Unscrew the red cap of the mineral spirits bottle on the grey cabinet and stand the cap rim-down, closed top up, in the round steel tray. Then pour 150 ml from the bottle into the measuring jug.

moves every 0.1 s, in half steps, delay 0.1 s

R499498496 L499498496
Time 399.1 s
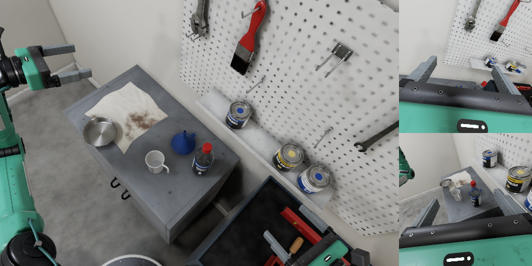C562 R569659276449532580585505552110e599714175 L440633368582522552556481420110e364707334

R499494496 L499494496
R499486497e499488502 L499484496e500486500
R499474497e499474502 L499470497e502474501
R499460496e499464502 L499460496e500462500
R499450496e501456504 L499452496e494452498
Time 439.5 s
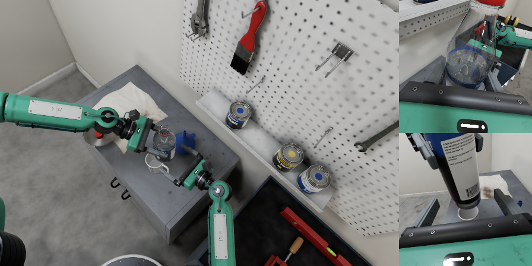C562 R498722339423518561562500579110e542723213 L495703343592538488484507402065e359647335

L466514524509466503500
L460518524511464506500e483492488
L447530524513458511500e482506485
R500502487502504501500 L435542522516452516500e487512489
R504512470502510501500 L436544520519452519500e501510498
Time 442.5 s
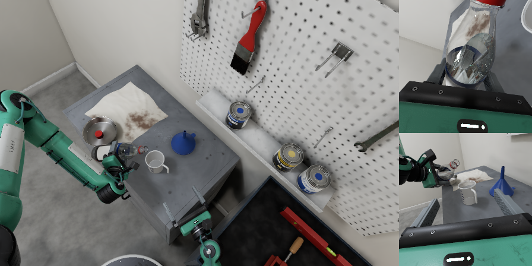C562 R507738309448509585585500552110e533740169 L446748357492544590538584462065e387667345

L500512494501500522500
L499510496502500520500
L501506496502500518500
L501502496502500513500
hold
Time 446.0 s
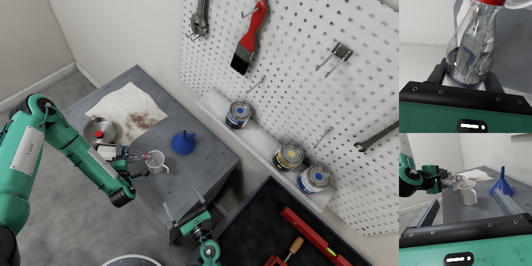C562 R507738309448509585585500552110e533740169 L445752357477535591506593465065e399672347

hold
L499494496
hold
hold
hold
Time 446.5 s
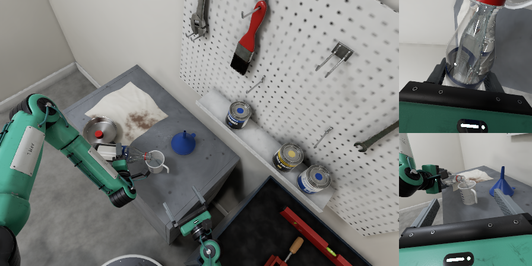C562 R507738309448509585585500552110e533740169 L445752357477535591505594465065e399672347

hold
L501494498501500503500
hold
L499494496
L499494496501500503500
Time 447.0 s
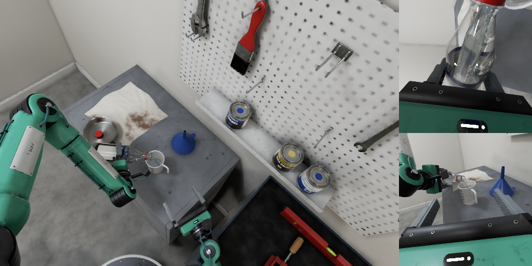C562 R507738309448509585585500552110e533740169 L445751357477535591505594465065e400672347

L499494496
hold
L501494496499500502500
hold
hold
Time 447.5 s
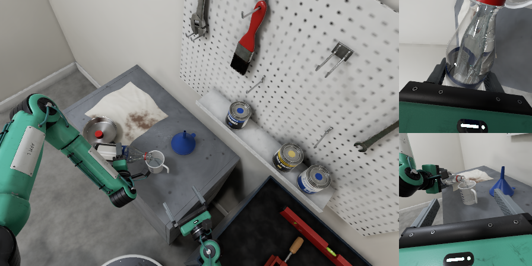C562 R507738309448509585585500552110e533740169 L445751357477534591504594466065e400672347

hold
hold
hold
hold
hold
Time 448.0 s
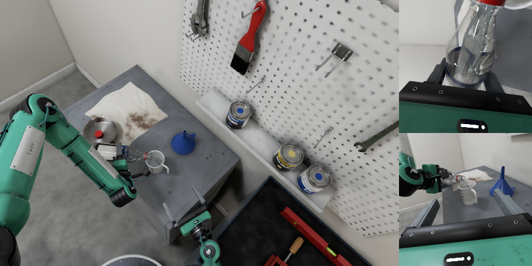C562 R507738309448509585585500552110e533740169 L445751357477535591504594465065e400671347

hold
hold
hold
hold
hold
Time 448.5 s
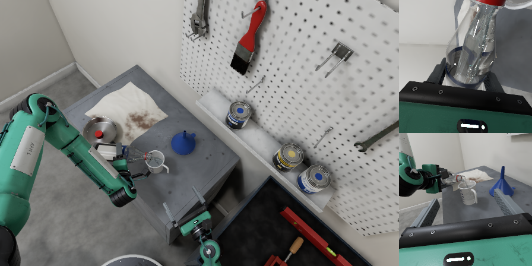C562 R507738309448509585585500552110e533740169 L445751357477535591504594465065e400671347

hold
hold
hold
hold
hold
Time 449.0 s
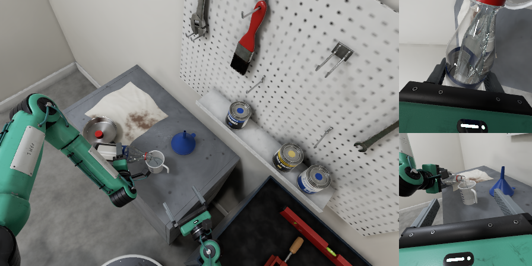C562 R507738309448509585585500552110e533740169 L445751357477535591504594465065e400671347

hold
hold
hold
hold
hold
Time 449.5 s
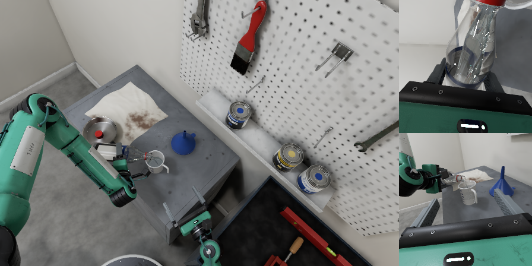C562 R507738309448509585585500552110e533740169 L445751357477535591504594465065e400671347

hold
hold
hold
hold
hold
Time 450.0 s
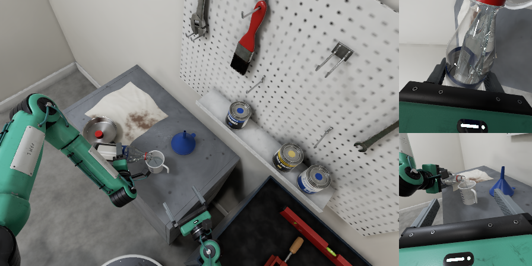C562 R507738309448509585585500552110e533740169 L445751357477535591504594465065e400671347

hold
hold
hold
hold
hold
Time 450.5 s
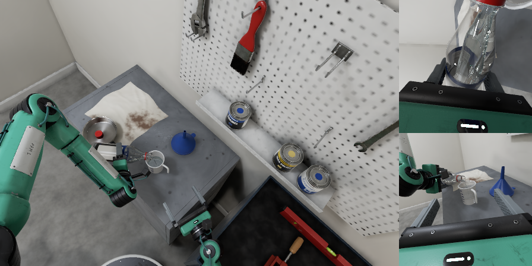C562 R507738309448509585585500552110e533740169 L445751357477535591504594465065e400671347

hold
hold
hold
hold
hold
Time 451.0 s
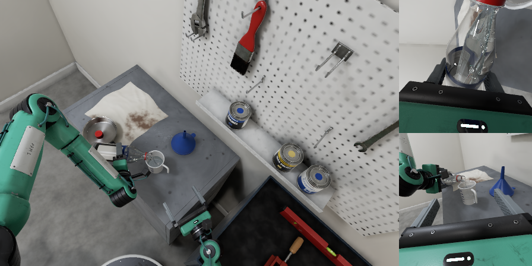C562 R507738309448509585585500552110e533740169 L445751357477535591504594465065e400671347

hold
hold
hold
hold
hold
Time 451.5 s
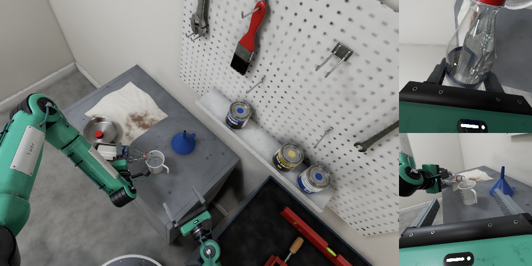C562 R507738309448509585585500552110e533740169 L445751357477535591504594465065e400671347

hold
hold
L499504496501500492500e502498501
L501510496500500483500
L503506497498500480500
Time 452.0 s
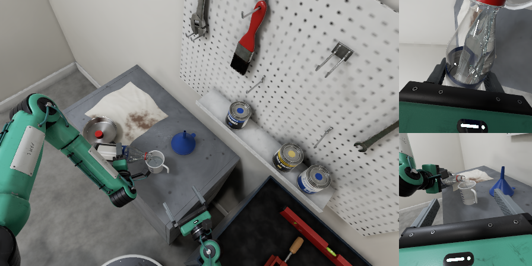C562 R507738309448509585585500552110e533740169 L445752357477535591506593465065e400671347

L503498497498500480500
L501490496498500480500
L499482496499500478500
L499474496500500477500
L501474496500500477500
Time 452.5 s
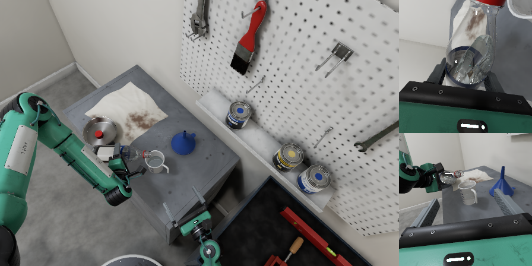C562 R507738309448509585585500552110e533740169 L446752357485541590525589463065e394670346

L501482496499500485500
hold
hold
hold
hold
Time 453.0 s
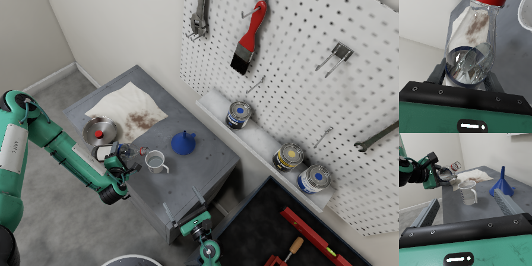C562 R507738309448509585585500552110e533740169 L446749357491544589536585462065e389667345

L501482498500502487500
L507466498497504472500
L530448504493508459500
L559438508492514455500
L581436511493520459500
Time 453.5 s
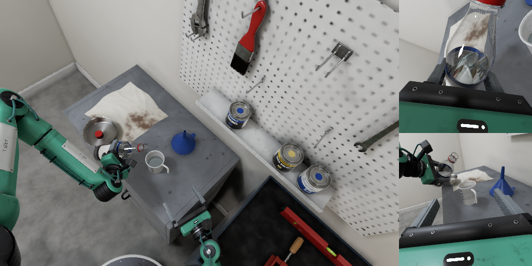C562 R507738309448509585585500552110e533740169 L449743358503547588551575458065e380663344

L594438511492522468500
L597442512492524474500
L600444511493524477500e510480508
L600444511493524477500e520478511
L600446509491524476500
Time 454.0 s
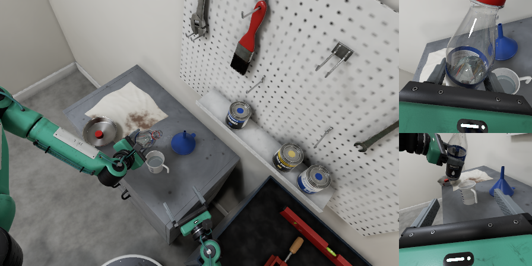C562 R507738309448509585585500552110e533740169 L474728362535549580561552441065e377656344

L604458504492526474500
L608474495489528475500
L607500484487530476500
L602524474484530478500
L595542465484530480500e556534511
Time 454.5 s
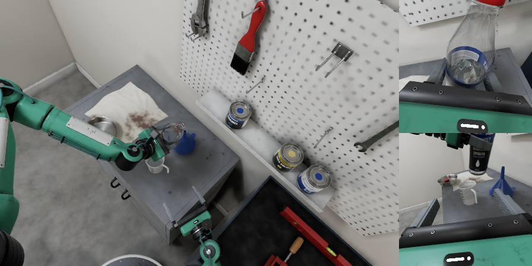C562 R507738309448509585585500552110e533740169 L502721363564545562554530422065e385655347

L590550461485530482500e561540508
L586552460484528484500
L583552461484526484500
L576548465486524485500
L564546469489522488500
